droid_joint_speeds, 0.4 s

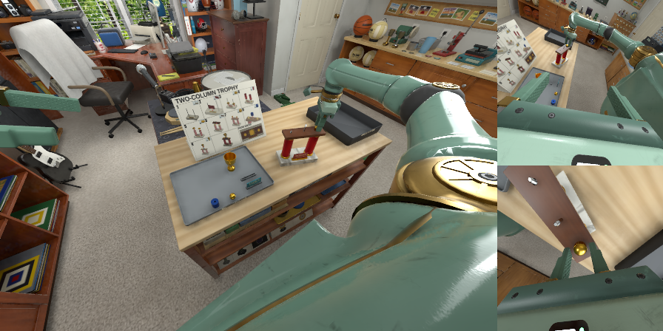R joints 75 75 -77 61 119 -99 150, 423 -634 192, 1 1 -100, 72 -70 0, 34. L joints 74 38 -42 101 -81 88 -55, 429 57 487, -17 -91 -37, -98 12 16, 110. Torso joints 406. Camera 108 -45 619, 53 -38 -76, -58 -82 0

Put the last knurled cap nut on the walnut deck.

[0.11, 0.03, 0.10, 0.04, 0.06, -0.27, -0.33, 0.69, 0.00, 0.00, 0.00, 0.00, 0.00, 0.00, 0.00, 0.00, 0.000]
